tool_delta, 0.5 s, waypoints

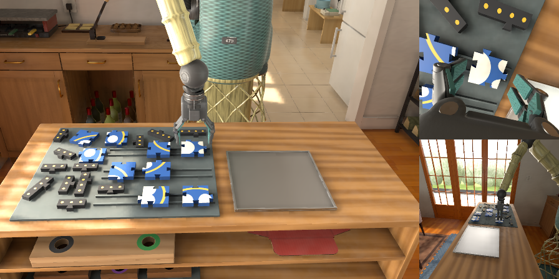R -35 659 1048, 0 100 0, 100 0 5, 93. Base. Camera 725, 1 53 85, 100 -2 0

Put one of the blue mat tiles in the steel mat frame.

R500500531500500500500 B500500499
